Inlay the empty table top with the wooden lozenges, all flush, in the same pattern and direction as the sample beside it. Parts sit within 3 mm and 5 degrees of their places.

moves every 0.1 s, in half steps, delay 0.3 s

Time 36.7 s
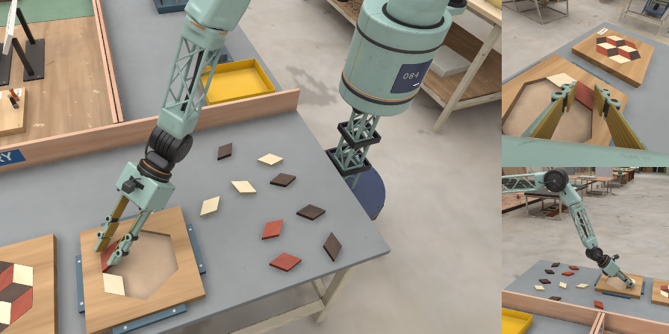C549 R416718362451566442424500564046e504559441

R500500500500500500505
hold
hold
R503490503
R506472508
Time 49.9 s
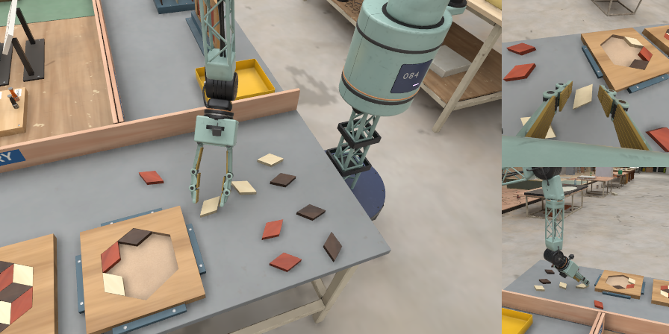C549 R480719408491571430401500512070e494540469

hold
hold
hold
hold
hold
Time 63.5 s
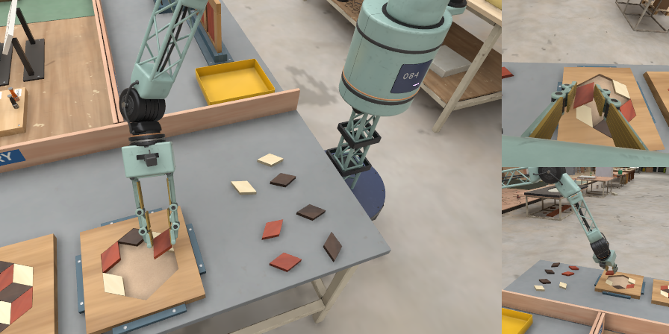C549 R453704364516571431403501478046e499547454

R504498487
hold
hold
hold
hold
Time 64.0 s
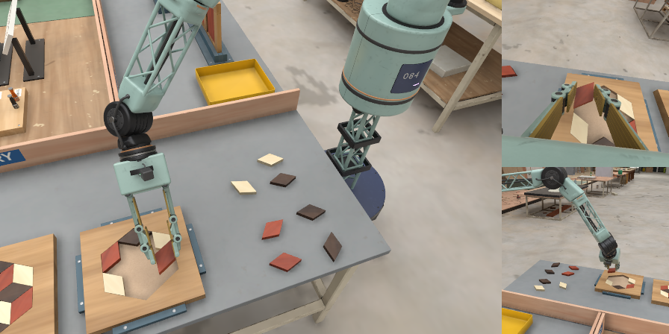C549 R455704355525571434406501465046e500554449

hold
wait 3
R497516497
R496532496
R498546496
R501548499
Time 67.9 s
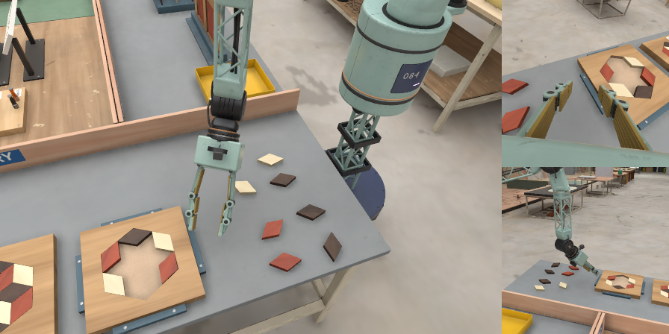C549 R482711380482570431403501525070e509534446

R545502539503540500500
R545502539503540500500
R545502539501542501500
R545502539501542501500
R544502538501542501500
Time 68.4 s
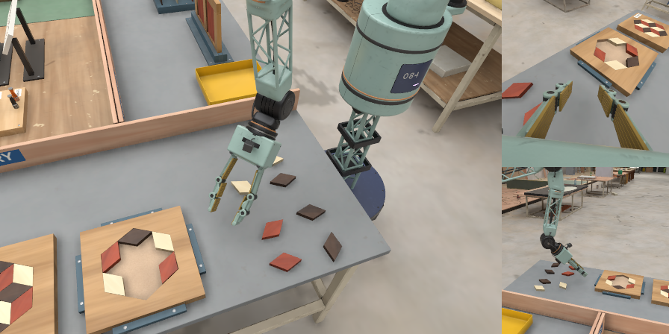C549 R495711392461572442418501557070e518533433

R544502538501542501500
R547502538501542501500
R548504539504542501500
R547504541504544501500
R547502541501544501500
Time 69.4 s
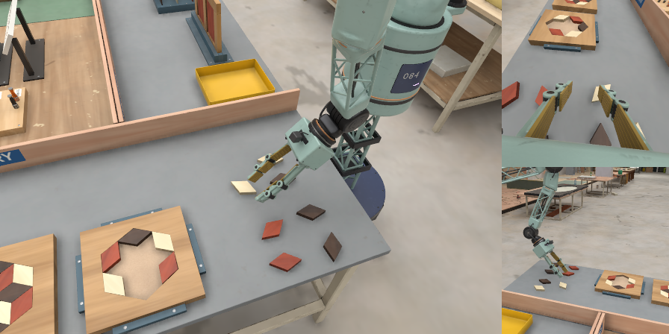C549 R518712414435573480472502596070e554538398

R559516552503540500500
R554528547503536500500
R541536535503528500500
R525540517503516500500
R507536504
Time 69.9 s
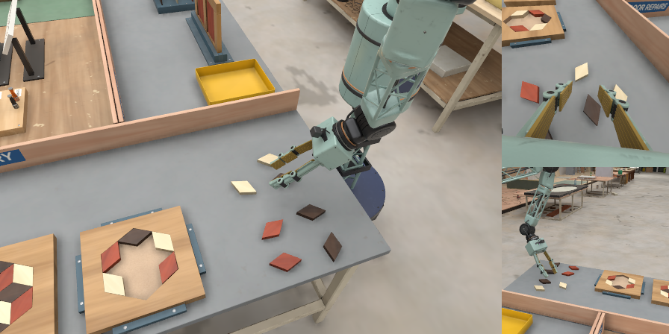C549 R535713430433574506511501599070e574540387

R500526500
R501514499
hold
hold
hold
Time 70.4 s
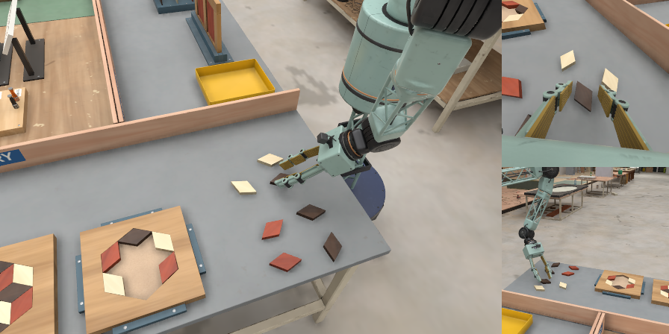C549 R540721435434573516523500597070e581550381

hold
hold
hold
hold
R500500500500500500460
R500500500500500500460
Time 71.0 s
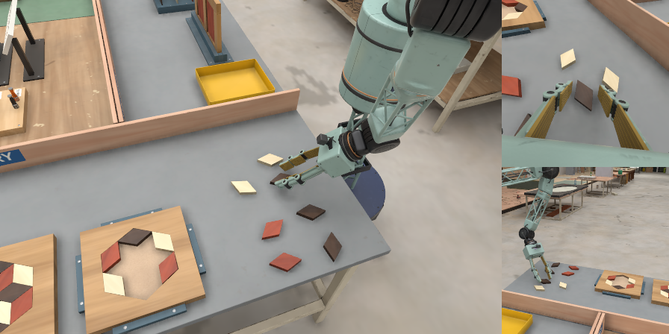C549 R541722435434573516523500597070e580550381

R500500500500500500460
hold
R500500500500500500460
R500500500500500500460
R500500500500500500490
R500500500500500500490
R499490499500500500490
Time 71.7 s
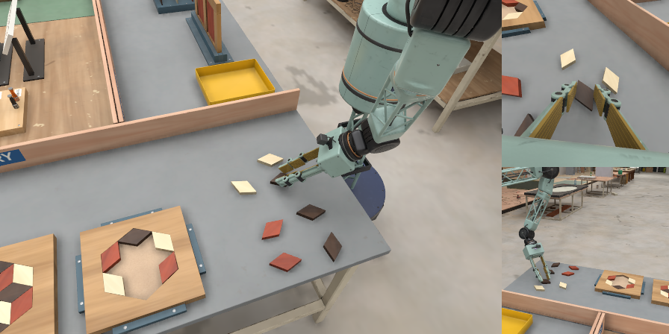C549 R541722435434573516523500597046e580550381

R497470497
R484454482
R460446460
R437454439
R426464426500500500500
R423472421
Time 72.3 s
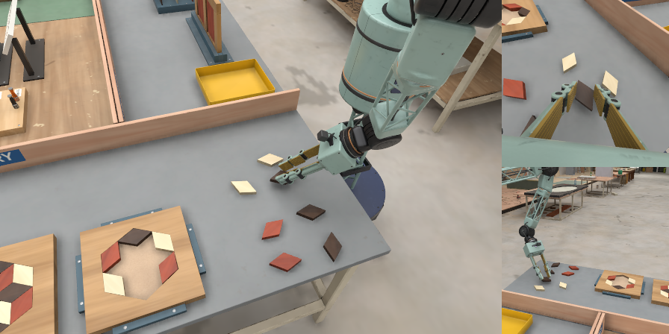C549 R540718434434573516523500597046e580543383

R422474419
R421476421496496502500
R421478421
R419482420497494503500
R420484418
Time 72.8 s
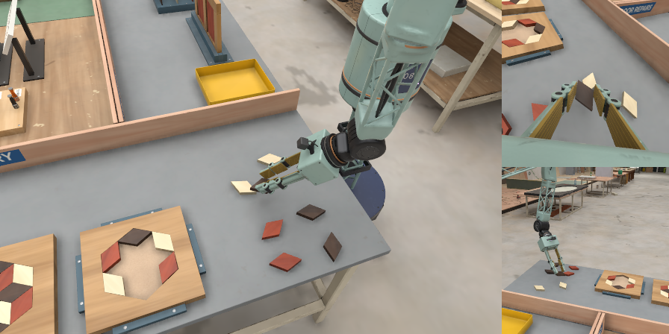C549 R521707415435574517524499597046e572527392

R420488418
R419490420
R419494420496494502500
R419498420
R419500420
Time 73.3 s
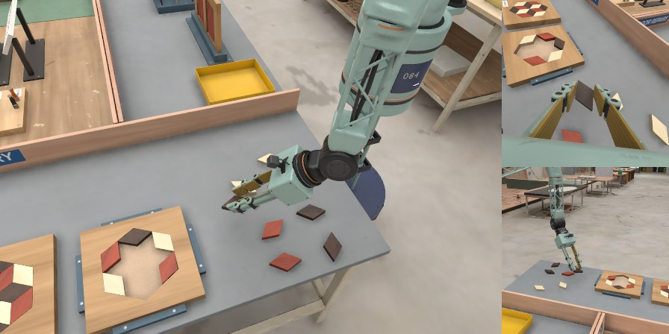C549 R500703394434574516523499597046e565524397

R419502417497496503500
R419500417497494503500
R419500417
R419502420
R418500418
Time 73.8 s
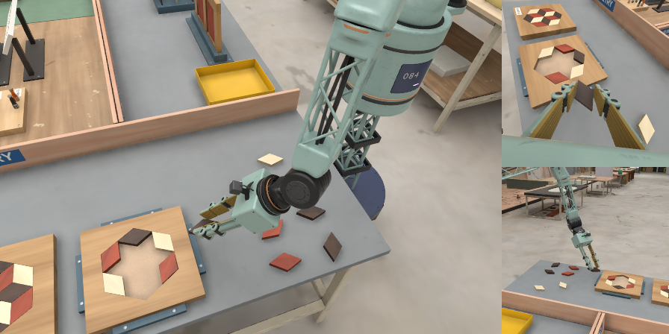C549 R481702375435574515522499598046e558530399

R421500421496494504500
R425502425
R434502436
R446502447
R459502459
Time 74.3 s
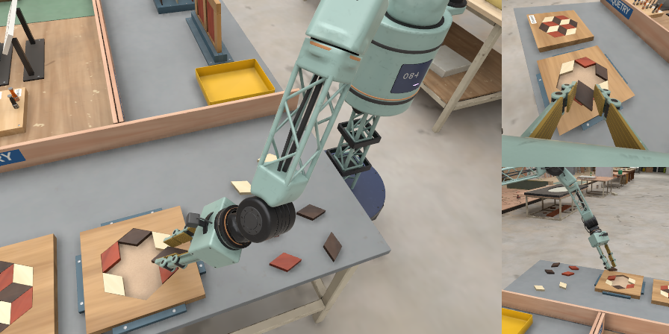C549 R458702351435575515520498598046e552544398

R472504471
R482504484
hold
hold
R501500501500498500500
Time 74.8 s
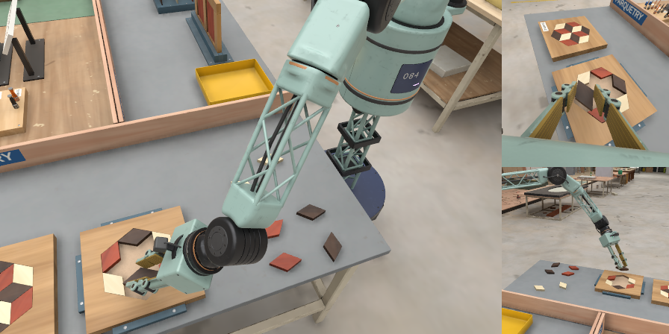C549 R445702338434574513519500598046e548557397

hold
hold
hold
hold
hold
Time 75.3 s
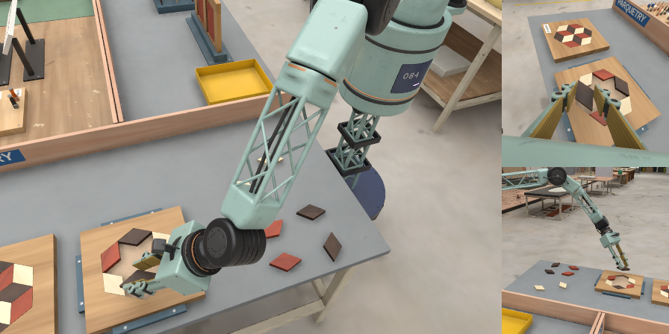C549 R444702337433574511517500598046e548557397

hold
R499518501497502506500
R496538504496504513500
R497550503495502517500
R500548500495500517500
R503536500496500513500
R501526501
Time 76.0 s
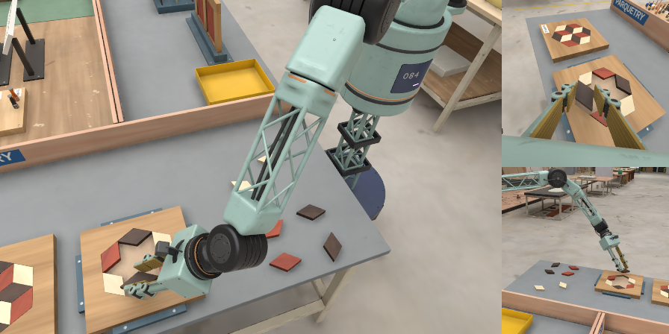C549 R443707338430571512519503598046e548561396

R501514501499500501500
R500508500
R503508500
R506508503
R504506501503498497500
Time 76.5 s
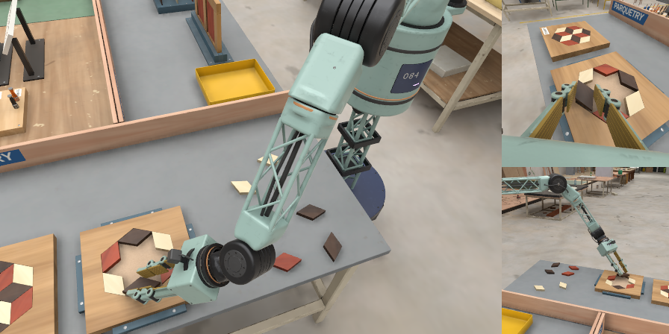C549 R444714338425566510519507598046e550570394

R500508500504500493500
R499510499504502487500
R497508497504500484500
R497506497504498487500
R497506497501500490500
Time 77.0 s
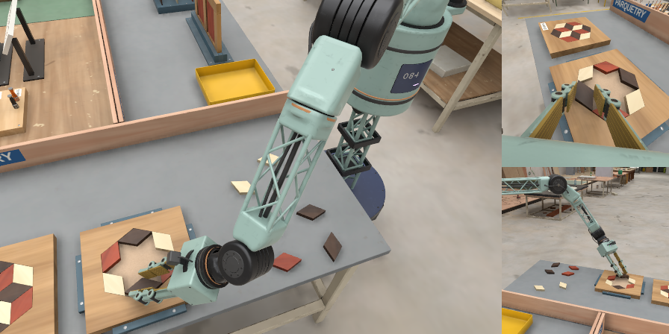C549 R444716338428568511519504598046e550571394

R500504497501500496500
hold
hold
R500502500500500500510
R500500500499500499505
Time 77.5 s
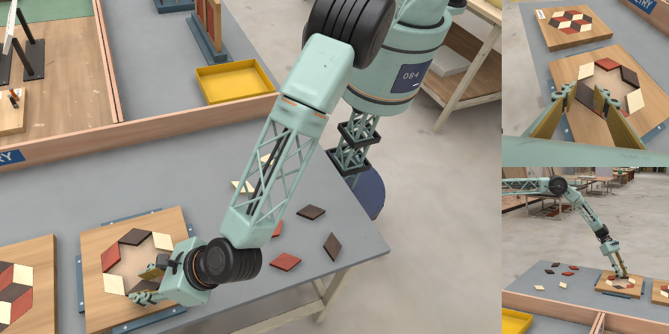C549 R444718337434574513519500598046e547572396

hold
hold
hold
hold
R503498500
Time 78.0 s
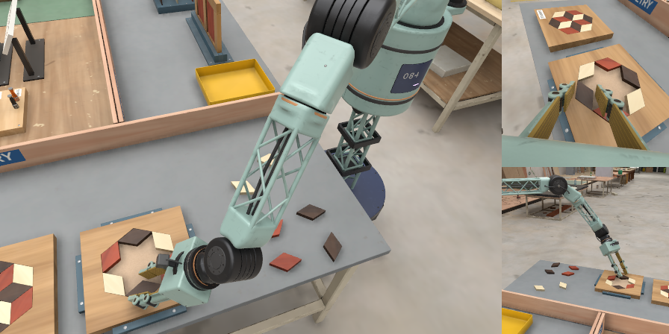C549 R444718337434574512519500598051e547572396

R507484501
R516468504500496500519
R544462511500490500500
R576472521500486500500
R596486529503482500500
R602496532503480500500
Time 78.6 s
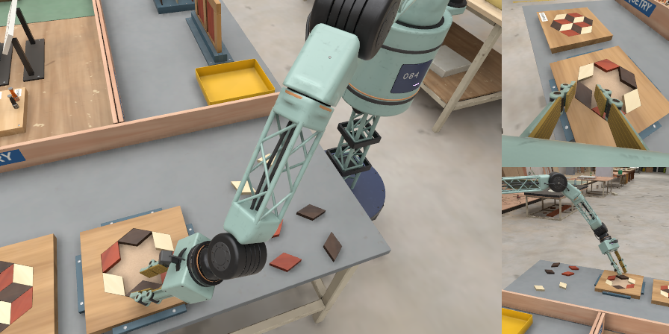C549 R446714338433574511517501599051e548567396

R604502531501478499500
R606502533503476497500
R606502533504474498500
R604504531504472498500
R603504533503472497500
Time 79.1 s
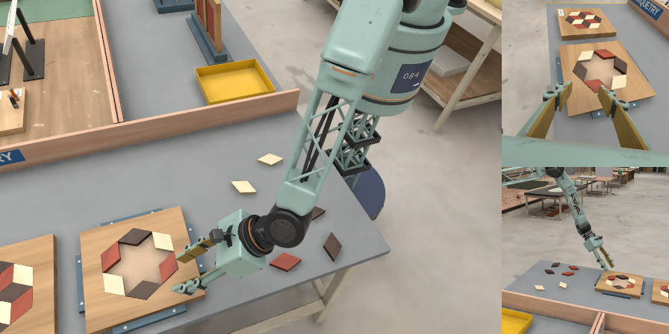C549 R472711345431572496497502600070e557546394

R602504532503470497500
R604504531501470499500
R605504531501470499500
R604504529501468499500
R604502529501468499500
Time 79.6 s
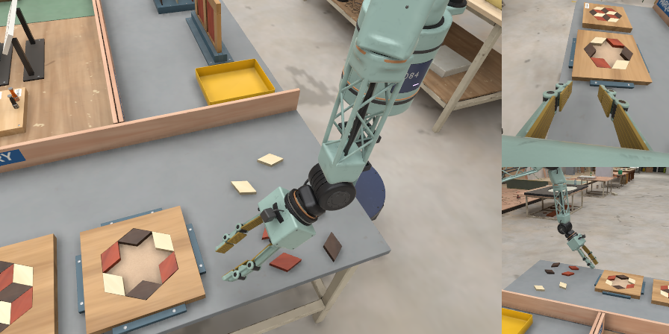C549 R497711352434572480472501596070e565535393

R603504530501468499500
R603504530501468499500
R604504529500468500500
R603504527500468500500
R604504529500470500500
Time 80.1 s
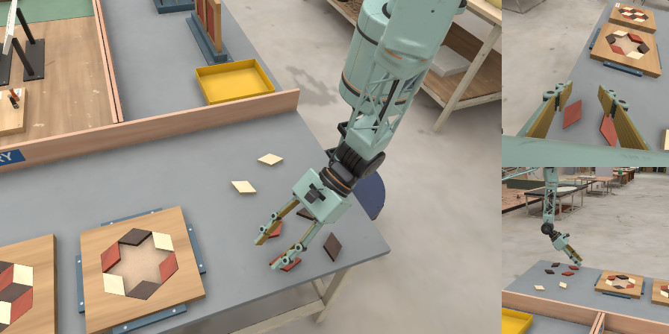C549 R527711362443572461444500583070e573532390

R603504527499472499500
R604508526499474499500
R601512526499476499500
R587522524500480500500
R569534517500484500500
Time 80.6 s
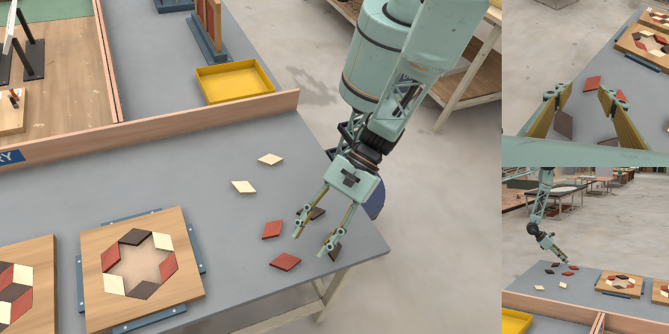C549 R555712369455572448425500566070e581536385

R540540510500490500500
R519538504
R504526501499498499500
R500518500
hold
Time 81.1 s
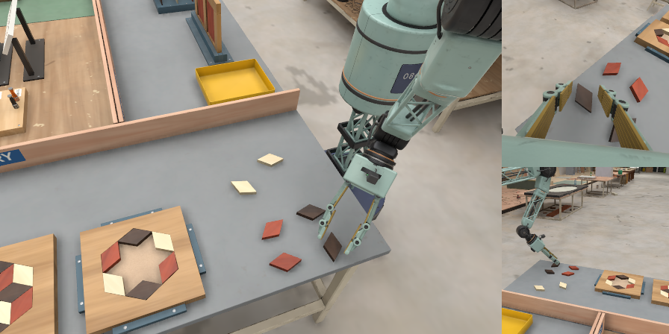C549 R573719374462572442417499555070e591549378

R499502499
hold
R500500500
hold
hold
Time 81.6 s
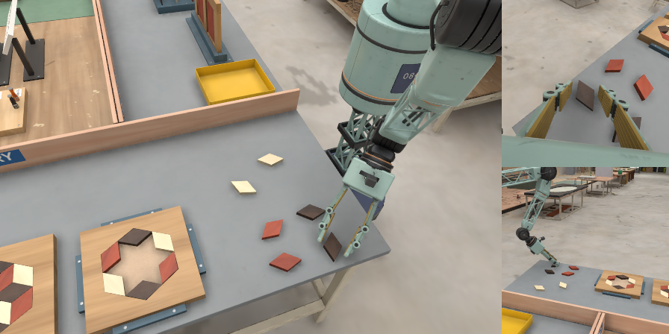C549 R573722374462572442416500555070e590554377

hold
R499500501
R499498501500500500460
R499498501500500500460
R499500501500500500460
R500500500500500500460
R500500500500500500490
R499500499500500500490
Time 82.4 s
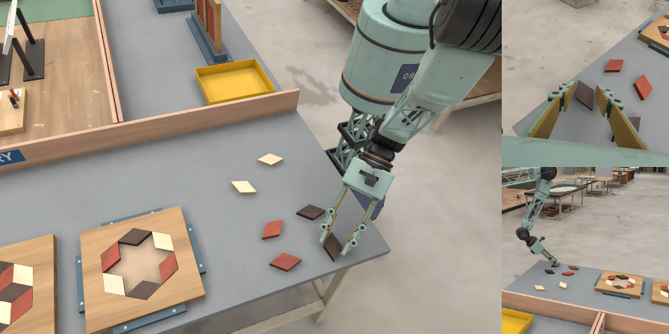C549 R573722375462572442416500555049e590553377

R499498499500500500490
R497480500
R492460500500502500500
R462450494500508500500
R429452489500514500500
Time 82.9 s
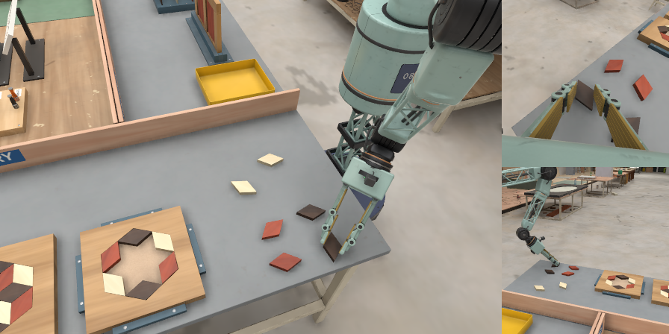C549 R573722374462572442416500555046e590553377

R403460487501518499500
R393468486501520499500
R389474484501524501500
R389478484501526501500
R390478483500528503500
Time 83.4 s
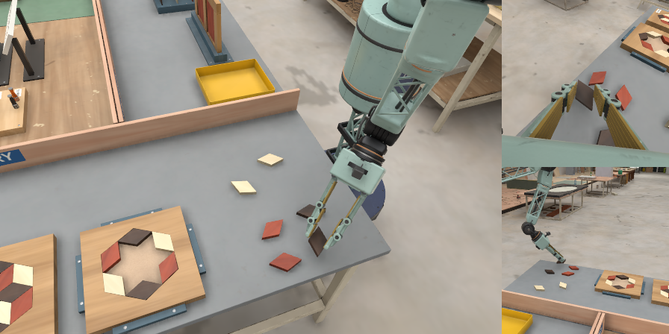C549 R557710372457572446422501563046e582538384

R389480484501528501500
R390484483501530501500
R389486484501530501500
R389490482500530503500
R388492483500532503500
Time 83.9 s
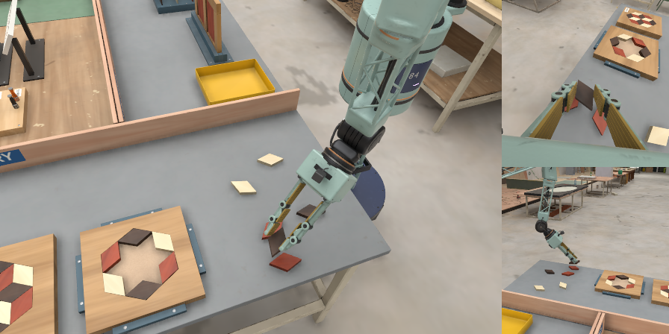C549 R528705368446573457438501579046e569526394

R389496482500532503500
R389498482500532503500
R389498482500532503500
R390498483500530503500
R389500484499530501500
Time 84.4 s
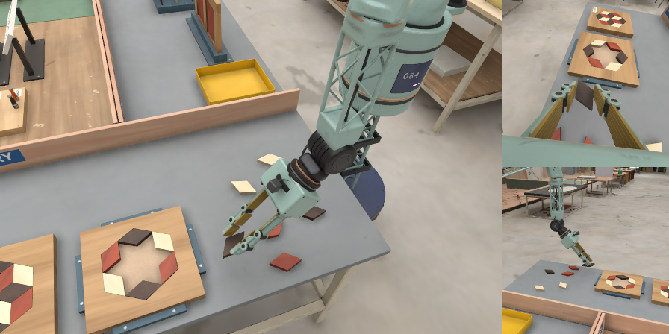C549 R498703363437573474462500593046e561524400

R389502484499528501500
R389500482500526503500
R389500482499526504500
R389502482499524504500
R389502484499522504500
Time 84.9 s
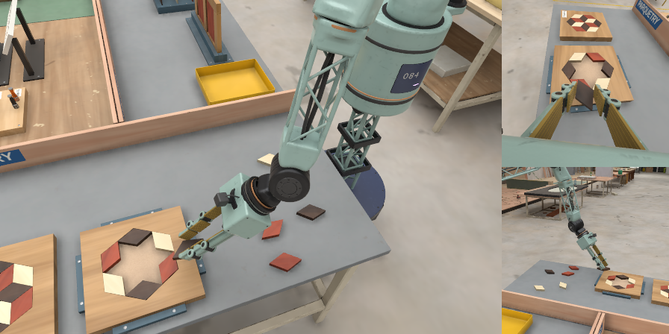C549 R468703359432573492488500599046e552530402

R395502484499520504500
R402502485499516504500
R416500488499512504500
R433502490499508504500
R454502493499506504500
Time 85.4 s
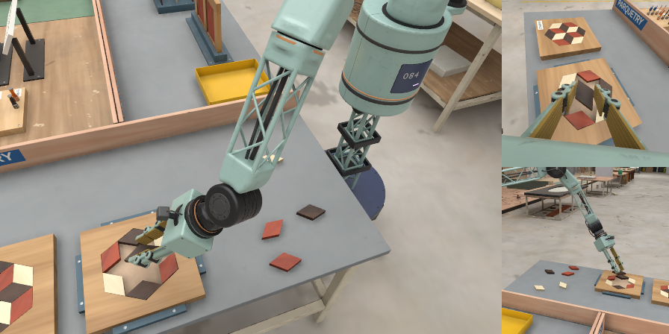C549 R440703355433573508511499599046e542545405

R470502494
R487502499
hold
R503502500499500501500
hold
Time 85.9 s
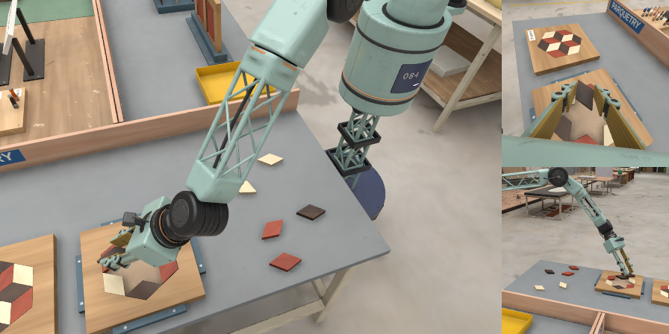C549 R426702353433573512517499598046e536557406

hold
R500500500
hold
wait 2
R503516500
R506534500
